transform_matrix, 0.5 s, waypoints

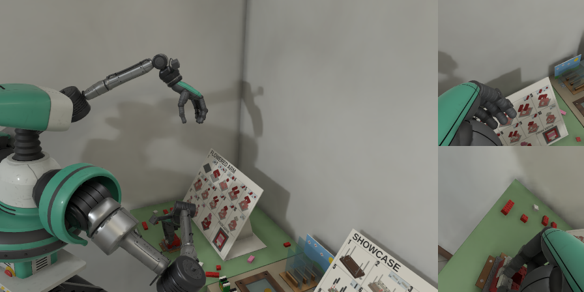R 411 -159 45, 1 3 -100, 50 87 3, 5, tips 15 32 124, 16 57 125, 7 45 63, -10 42 56, -22 41 51. L 509 -197 500, -27 -22 -94, -82 57 10, 45, tips 15 -17 124, 21 -77 125, 4 -77 125, -13 -77 122, -28 -80 109. Base. Camera -427 -862 878, 79 47 -38, 52 -85 3
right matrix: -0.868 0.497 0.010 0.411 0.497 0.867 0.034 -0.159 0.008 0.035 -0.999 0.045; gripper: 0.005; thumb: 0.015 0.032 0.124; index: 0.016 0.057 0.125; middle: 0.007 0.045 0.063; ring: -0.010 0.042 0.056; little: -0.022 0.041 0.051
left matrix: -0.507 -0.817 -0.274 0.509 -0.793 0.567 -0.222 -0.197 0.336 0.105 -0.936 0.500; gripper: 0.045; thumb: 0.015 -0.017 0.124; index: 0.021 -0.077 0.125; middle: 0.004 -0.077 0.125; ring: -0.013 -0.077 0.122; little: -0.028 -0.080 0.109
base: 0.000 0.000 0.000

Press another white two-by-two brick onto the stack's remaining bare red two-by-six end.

right matrix: -0.868 0.496 0.010 0.413 0.496 0.868 0.034 -0.161 0.008 0.035 -0.999 0.037; gripper: 0.000; thumb: 0.017 0.043 0.121; index: 0.018 0.048 0.122; middle: 0.007 0.044 0.064; ring: -0.010 0.041 0.057; little: -0.021 0.041 0.052
left matrix: -0.507 -0.817 -0.274 0.509 -0.793 0.567 -0.222 -0.197 0.337 0.105 -0.936 0.500; index: 0.021 -0.078 0.125; little: -0.028 -0.079 0.109
base: 0.000 0.000 0.001
